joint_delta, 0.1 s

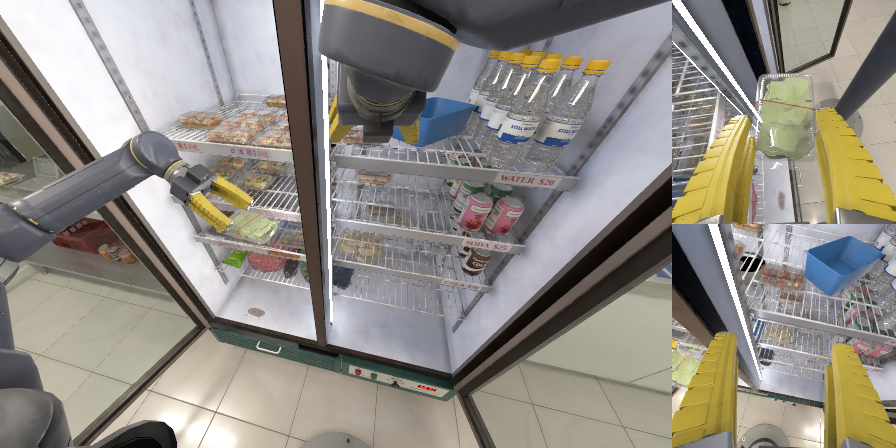R joints 133 15 -91 126 -140 111 71, 496 23 350, 83 4 -56, 7 -100 2, 100. L joints 62 70 -53 98 -80 99 81, 509 347 110, -7 -78 -62, -100 9 -1, 73. Camera 103 15 475, 75 13 -65, 18 -98 0

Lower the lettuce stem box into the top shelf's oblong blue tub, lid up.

R471518555533528444462499 L529512506540503555489487
